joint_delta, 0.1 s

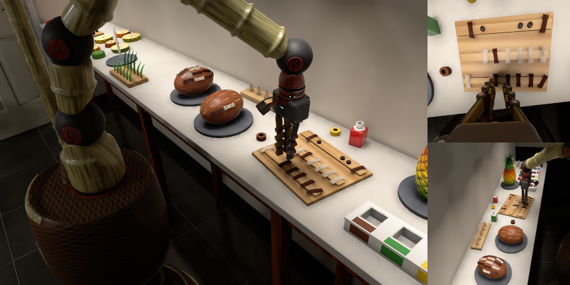R joints 30 11 27 91 6 54 -34, 520 -257 927, 0 9 -100, 2 -100 -9, 18. Torso joints 129. Base. Camera 48 -921 1510, 30 77 -55, 90 -43 -11

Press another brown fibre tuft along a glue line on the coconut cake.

R500504510502457458530500 B500500500
